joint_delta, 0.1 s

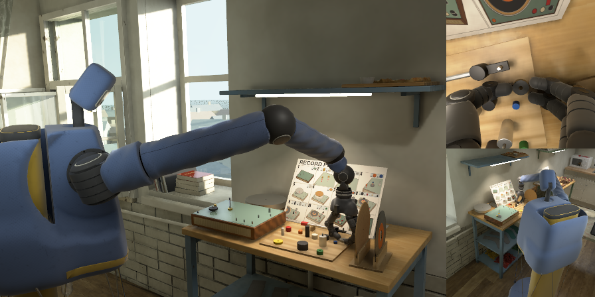R joints 109 25 -132 69 -64 28 -149, 968 -307 11, 0 0 -100, 21 -98 0, 28, tips 0 -26 159, 15 25 160, -15 25 160. Torso joints 604. Base. Camera -71 -1486 623, 41 90 -15, 91 -42 -3

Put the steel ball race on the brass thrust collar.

R500500500500500500500498t500503500i500498500m500498500 B500500500
